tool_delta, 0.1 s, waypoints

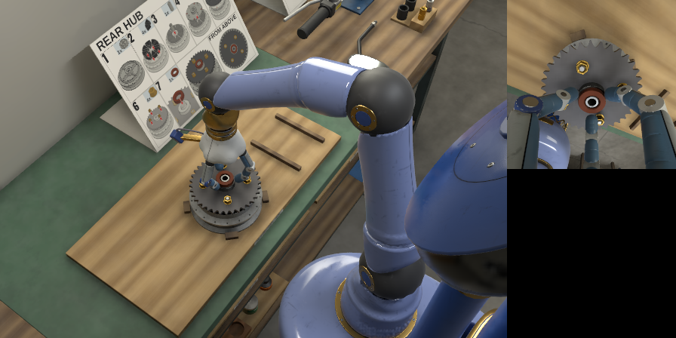R -56 1035 750, 0 100 0, 61 0 79, 41, tips 0 -28 147, 25 14 146, -24 14 146. Camera 1157, 0 80 60, 100 0 0

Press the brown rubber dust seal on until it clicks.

R500501490500500499499t500500500i500500500m501500500
